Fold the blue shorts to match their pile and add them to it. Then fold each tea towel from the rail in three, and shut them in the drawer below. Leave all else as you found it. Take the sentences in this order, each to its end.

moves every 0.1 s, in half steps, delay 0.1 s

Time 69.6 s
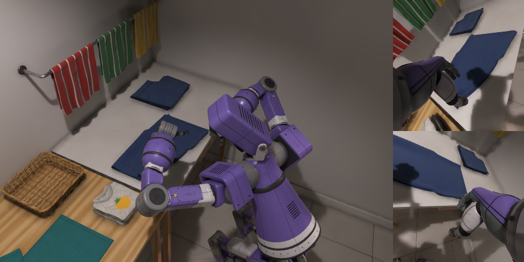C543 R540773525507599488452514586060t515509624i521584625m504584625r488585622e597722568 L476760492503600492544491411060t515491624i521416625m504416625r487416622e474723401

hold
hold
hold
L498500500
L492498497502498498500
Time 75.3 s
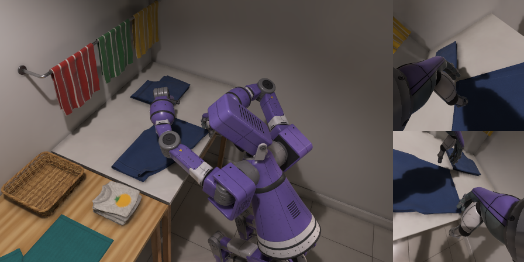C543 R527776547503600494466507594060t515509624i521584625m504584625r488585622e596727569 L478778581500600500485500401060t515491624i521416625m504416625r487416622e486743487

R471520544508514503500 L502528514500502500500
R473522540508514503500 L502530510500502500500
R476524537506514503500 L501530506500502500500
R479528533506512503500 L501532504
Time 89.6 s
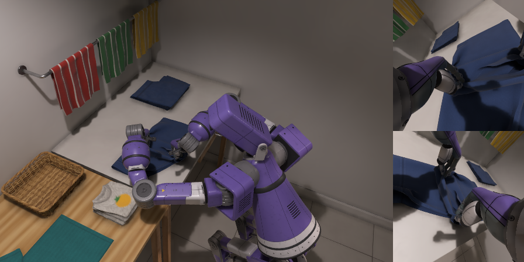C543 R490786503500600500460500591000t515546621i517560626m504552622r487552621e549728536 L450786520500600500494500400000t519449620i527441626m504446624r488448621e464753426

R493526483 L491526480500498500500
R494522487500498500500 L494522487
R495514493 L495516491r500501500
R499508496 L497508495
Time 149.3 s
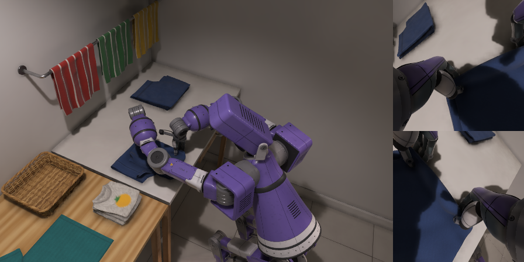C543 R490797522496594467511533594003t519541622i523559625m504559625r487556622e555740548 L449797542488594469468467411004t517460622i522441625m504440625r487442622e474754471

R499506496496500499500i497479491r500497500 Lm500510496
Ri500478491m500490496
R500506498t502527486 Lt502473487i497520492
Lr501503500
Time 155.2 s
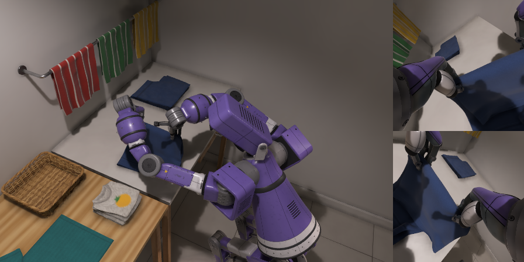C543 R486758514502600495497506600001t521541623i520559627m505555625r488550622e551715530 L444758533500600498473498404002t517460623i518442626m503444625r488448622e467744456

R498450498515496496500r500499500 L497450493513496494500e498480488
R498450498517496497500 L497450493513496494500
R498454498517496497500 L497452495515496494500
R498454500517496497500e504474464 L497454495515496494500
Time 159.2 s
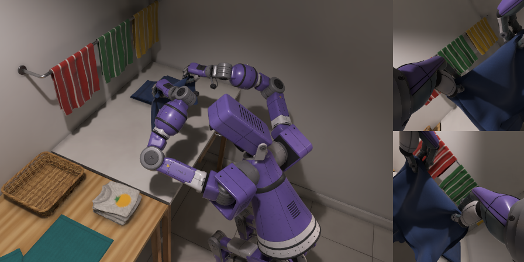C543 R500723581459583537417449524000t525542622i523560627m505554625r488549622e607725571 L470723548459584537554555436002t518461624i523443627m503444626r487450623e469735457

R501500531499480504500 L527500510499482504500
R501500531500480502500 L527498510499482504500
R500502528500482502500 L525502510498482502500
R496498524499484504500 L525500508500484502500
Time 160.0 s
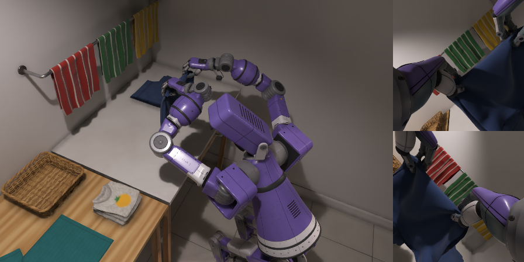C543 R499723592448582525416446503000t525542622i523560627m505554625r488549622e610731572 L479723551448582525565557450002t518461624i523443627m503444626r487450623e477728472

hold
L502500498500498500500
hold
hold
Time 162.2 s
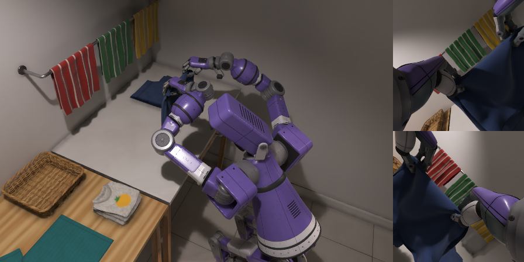C543 R499722593448582525416446501000t525542622i523560627m505554625r488549622e609731572 L480722552448582524566557451002t518461624i523443627m503444626r487450623e478728473

R500480516 L500480514500502500500
R500478516 L498478516
R500478516 L499478518
R499476518500500498500 L500478516500500502500
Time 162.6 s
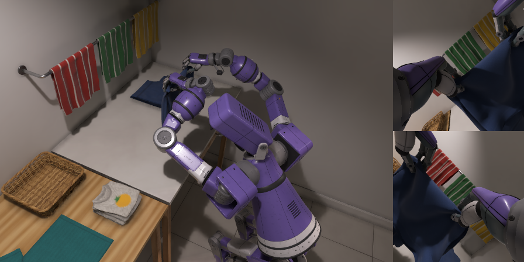C543 R499718597448582524416446501000t525542622i523560627m505554625r488549622e606729572 L479718555449582524566556450002t518461624i523443627m503444626r487450623e481725476

R499476518 L500478516
R498478516 L498478516
R500480516 L498478516e513484506
R500482514e489486494 L500480514e514482504
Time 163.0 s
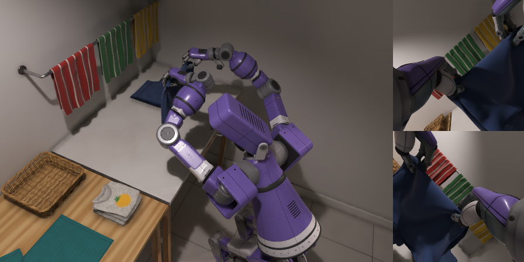C543 R498713600448582524415447501000t525542622i523560627m505554625r488549622e602727570 L479713559448582524566556450002t518461624i523443627m503444626r487450623e484722478

R500486510e493484495 L500484510
R499486506 L501488508
R499494504
L500498500
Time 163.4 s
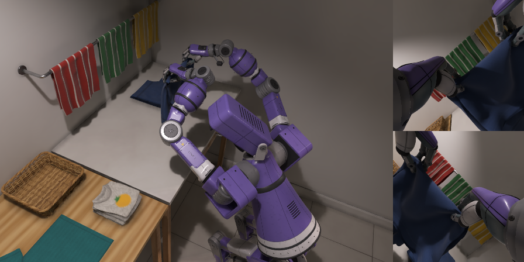C543 R498711602448582524415447501000t525542622i523560627m505554625r488549622e601724570 L479710561448582524566556450002t518461624i523443627m503444626r487450623e486720479

hold
hold
hold
hold
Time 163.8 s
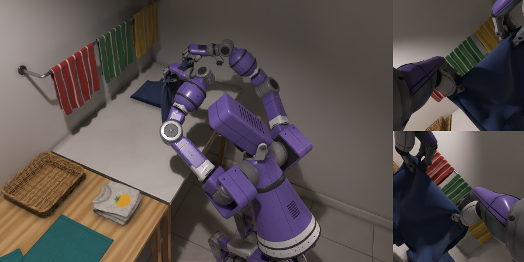C543 R498711603448582524416447501000t525542622i523560627m505554625r488549622e601724570 L479710561448582524566557450002t518461624i523443627m503444626r487450623e486720479

hold
hold
B506498500
B516495500
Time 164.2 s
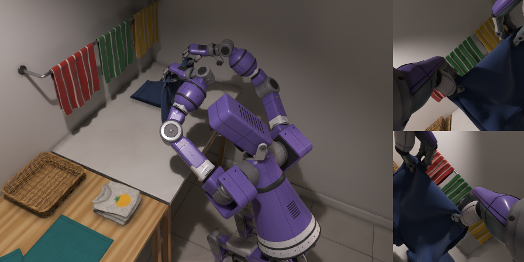C543 R498711603448582524416446501000t525542622i523560627m505554625r488549622e601724570 L479710561448582524566557450002t518461624i523443627m503444626r487450623e486720479

B527492500
B538488501
B547485501
B554483501
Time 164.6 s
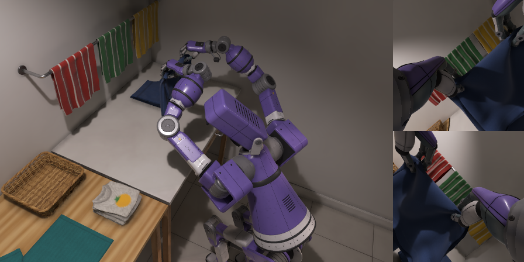C543 R494710612448582525416446501000t525542622i523560627m505554625r488549622e596724579 L474710570448582524566557450002t518461624i523443627m503444626r487450623e481720489

B559482501
B563481501
B564480501
B563480501
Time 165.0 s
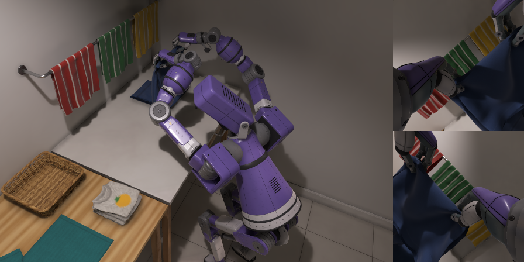C543 R482710635448582524416446501000t525542622i523560627m505554625r488549622e585724603 L463710594448582524566557450002t518461624i523443627m503444626r487450623e471720512

B560481501
B556483501
B548485500
B540488500
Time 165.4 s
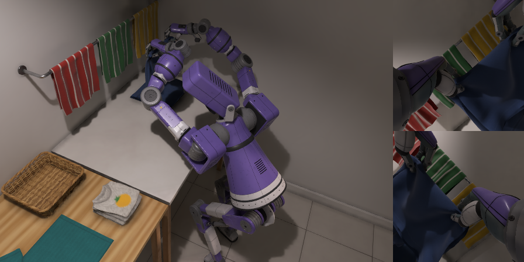C543 R471711660448582524415447501000t525542622i523560627m505554625r488549622e573724628 L451711619448582524566556450002t518461624i523443627m503444626r487450623e459720536

B531491500
B520494501
hold
hold
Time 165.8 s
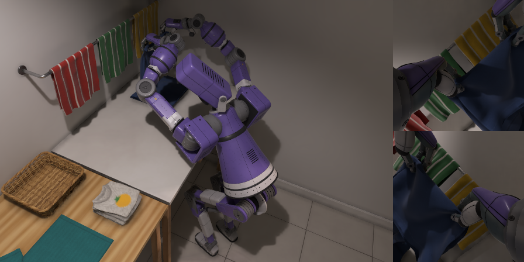C543 R464711674448582524415447501000t525542622i523560627m505554625r488549622e567724641 L444711633448582524566556450002t518461624i523443627m503444626r487450623e453720550

hold
hold
hold
hold
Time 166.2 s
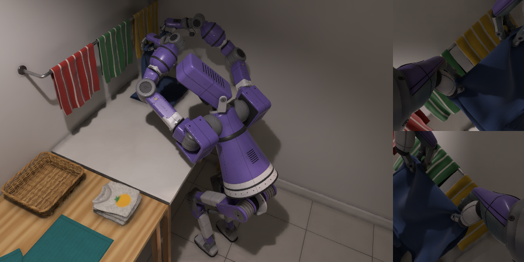C543 R464710673448582524416446501000t525542622i523560627m505554625r488549622e567724641 L445710631448582524566557451002t518461624i523443627m503444626r487450623e453720549

hold
hold
R500500500
hold
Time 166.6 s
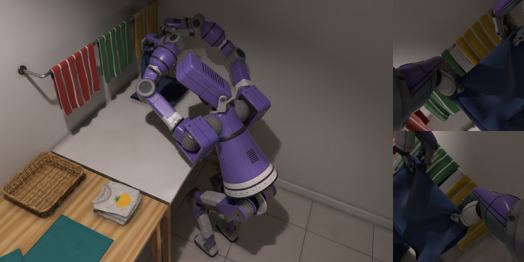C543 R464711673448582524416446501000t525542622i523560627m505554625r488549622e567724641 L445710631448582524566557451002t518461624i523443627m503444626r487450623e453720549

hold
hold
hold
hold
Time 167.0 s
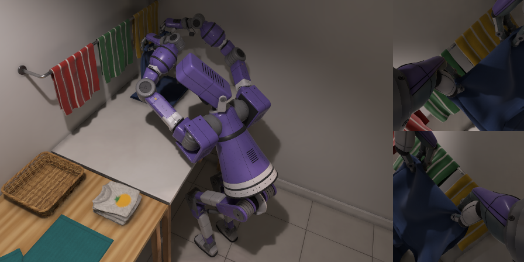C543 R464711673448582524416446501000t525542622i523560627m505554625r488549622e567724641 L445710631448582524566557451002t518461624i523443627m503444626r487450623e453720549

hold
hold
hold
hold
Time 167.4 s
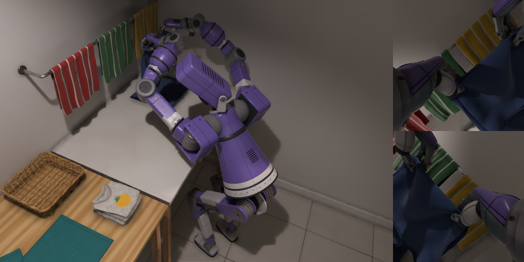C543 R464711673448582524416447501000t525542622i523560627m505554625r488549622e567724641 L445710631448582524566557451002t518461624i523443627m503444626r487450623e453720549

hold
hold
hold
hold
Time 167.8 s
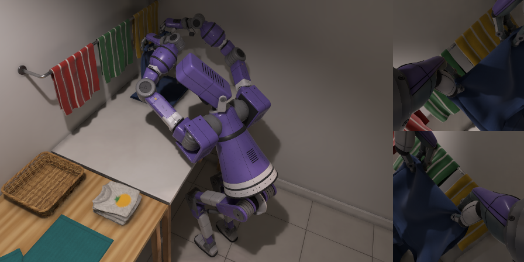C543 R464711673448582524416446501000t525542622i523560627m505554625r488549622e567724641 L445710631448582524566557451002t518461624i523443627m503444626r487450623e453720549

hold
hold
hold
hold
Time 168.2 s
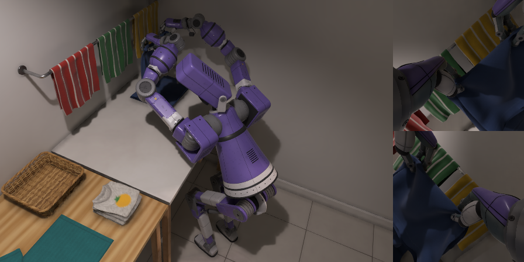C543 R464711673448582524416446501000t525542622i523560627m505554625r488549622e567724641 L445710631448582524566557451002t518461624i523443627m503444626r487450623e453720549

hold
hold
hold
hold
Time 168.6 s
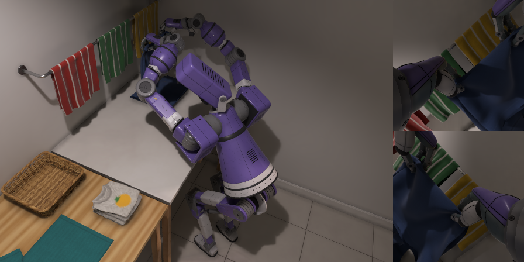C543 R464711673448582524416446501000t525542622i523560627m505554625r488549622e567724641 L445710631448582524566557451002t518461624i523443627m503444626r487450623e453720549

hold
hold
hold
hold
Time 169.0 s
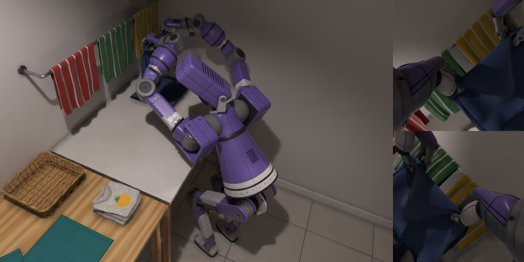C543 R464711673448582524416446501000t525542622i523560627m505554625r488549622e567724641 L445710631448582524566557451002t518461624i523443627m503444626r487450623e453720549

hold
hold
hold
hold
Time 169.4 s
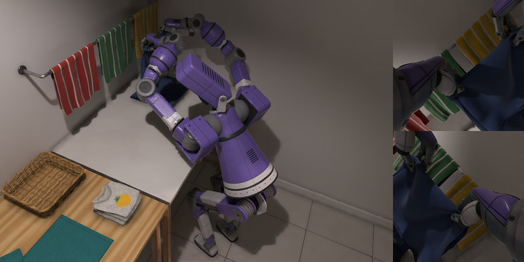C543 R464711673448582524416446501000t525542622i523560627m505554625r488549622e567724641 L445710631448582524566557451002t518461624i523443627m503444626r487450623e453720549

hold
hold
hold
R498500502 L498500502
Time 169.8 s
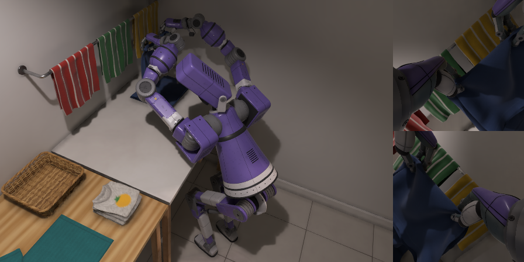C543 R464711673448582524416446501000t525542622i523560627m505554625r488549622e567724641 L445710631448582524566557451002t518461624i523443627m503444626r487450623e453720549

R493500505 L493500505
R491500509 L491500509
R488500512 L488500512
R484498514 L483500516
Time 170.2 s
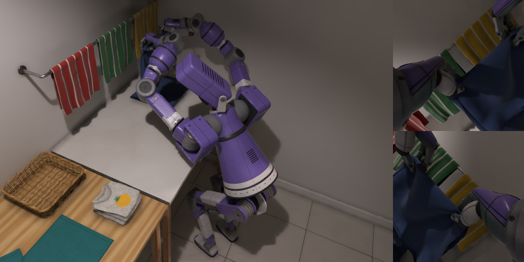C543 R463711674448582524415447501000t525542622i523560627m505554625r488549622e564724640 L444711633448582524566557451002t518461624i523443627m503444626r487450623e453720550

R481498515 L479500515
R479498515502502502500 L479500515
R479500517 L479500517502500502500
R481500517 L481498517
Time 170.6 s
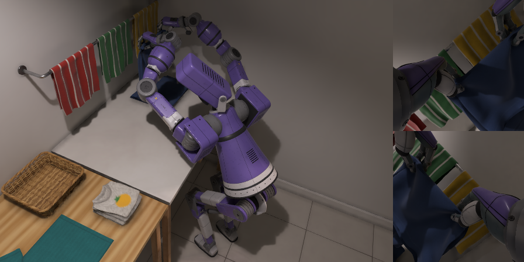C543 R459710677448582524416446501000t525542622i523560627m505554625r488549622e560723639 L440711636448582524566556451002t518461624i523443627m503444626r487450623e454721551

R481500515500500502500 L479500515
R479500515 L479500515
R482500513 L482500513
R482500511 L482500511502502502500
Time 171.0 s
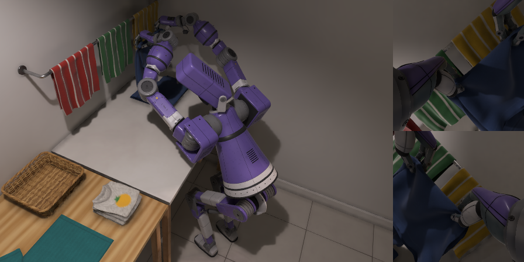C543 R455711681447581524416445501000t525542622i523560627m505554625r488549622e553723636 L435711639447581524566557451002t518461624i523443627m503444626r487450623e455721552

R482500511502502502500 L482502511
R482500509 L482502509
R484502510 L484502510
R483508507502500502500 L485508508502500502500
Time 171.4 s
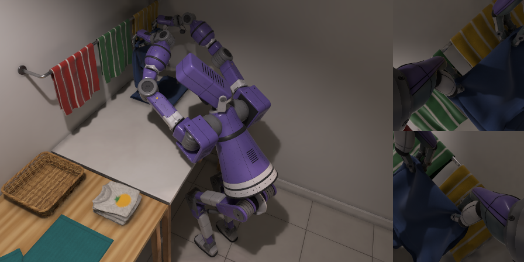C543 R451711683447581525417445501000t525542622i523560627m505554625r488549622e547721633 L432711642447581525565558451002t518461624i523443627m503444626r487450623e455722553

R483516505 L485516508
R485524508501500504500 L485522506501500504500
R489526506501500504500 L489526504501500504500e489512494
R495526505 L493526503
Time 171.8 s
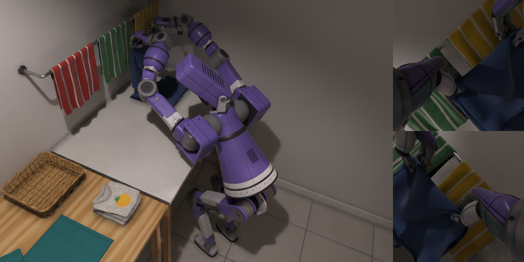C543 R447715685445579526418443501000t525542622i523560627m505554625r488549622e543724632 L428715644445579526564560451002t518461624i523443627m503444626r487450623e453725553

R500522500502500502500 L498522500502500502500
R504522499 L505522497
R507524497 L509524495
R511522496 L511524496
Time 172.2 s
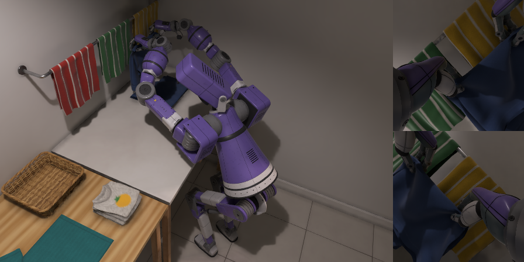C543 R447720685444579526419442500000t525542622i523560627m505554625r488549622e547728635 L428720644444579526563561451002t518460624i523443627m503444626r487450623e452727552

R513524494e535516520 L513522494
R515522492 L513522494
R515522492 L513522494
R513522494 L513522494
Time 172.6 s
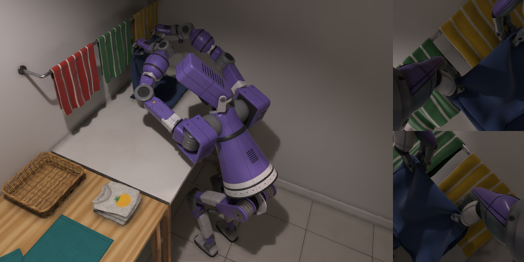C543 R450725684444578527419442501000t525542622i523560627m505554625r488549622e555732640 L430725643444579526563561452002t518460624i523443627m503444626r487450623e450731551

R511522494 L513522494
R513520494 L511522492498500498500
R515520494500500498500 L513520494e496504497
R513522494498500498500 L513520494e495504493
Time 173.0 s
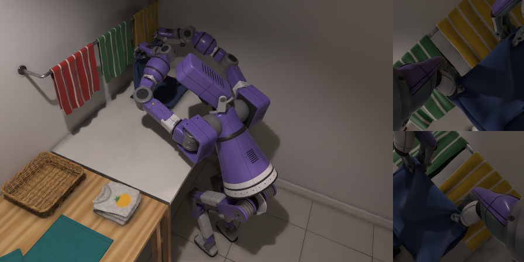C543 R452730683444579527419442501000t525542622i523560627m505554625r488549622e560736642 L433730641445579526563560451002t518460624i523443627m503444626r487450623e449733550

R513522494 L513520494
R513520492 L515522494
R515524492 L515524492498500498500
R515520492 L513520492
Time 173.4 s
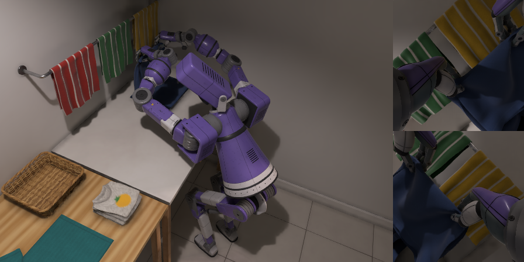C543 R455734681445579526418443501000t525542622i523560627m505554625r488549622e564737643 L436734640445579526563560451002t518460624i523443627m503444626r487450623e448735550

R515518492500500498500 L513518492
R515520492 L515520492
R515520492498498498500 L517520493
R517520495 L515520494498498498500
